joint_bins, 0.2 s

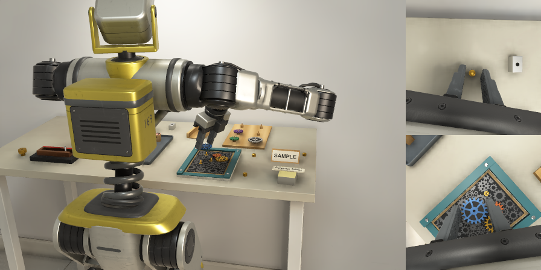R joints 63 52 -78 131 -116 71 17, 354 -96 869, 19 34 -92, 88 -48 1, 45. L joints 72 33 -80 68 66 -62 -155, 631 205 840, 41 -9 -91, -21 -98 0, 27. Torso joints 383. Base. Camera -914 -451 1387, 90 26 -35, 26 -96 -3

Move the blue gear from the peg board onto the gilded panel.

117 128 121 138 112 125 132 90 128 128 128 128 128 128 128 63 128 128 128 128
